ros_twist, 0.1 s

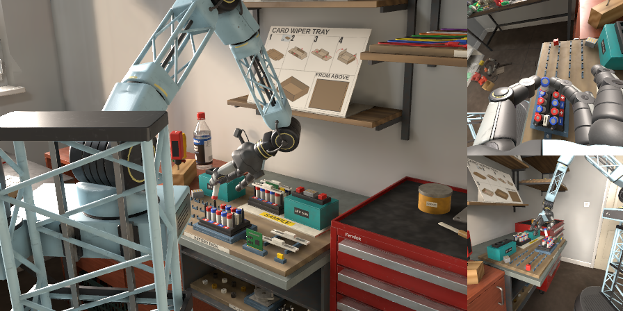R 636 -93 1040, 20 78 -60, 86 -43 -27, 12, tips 0 -19 175, 30 95 176, 0 16 177, -30 95 176. Base. Camera -934 -416 1633, 94 16 -31, 16 -99 -4

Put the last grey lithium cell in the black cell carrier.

twist: {linear: {x: 0.030, y: 0.030, z: -0.116}, angular: {x: -0.31, y: -0.60, z: 0.63}}
gripper: {position: 0.000}
thumb: {thumb_x: 0.000, thumb_y: 0.000, thumb_z: 0.000}
index: {index_x: 0.000, index_y: 0.000, index_z: 0.000}
middle: {middle_x: 0.000, middle_y: 0.000, middle_z: 0.000}
ring: {ring_x: 0.000, ring_y: 0.000, ring_z: 0.000}
cmd_vel: {linear: {x: 0.000, y: 0.000}, angular: {z: 0.00}}
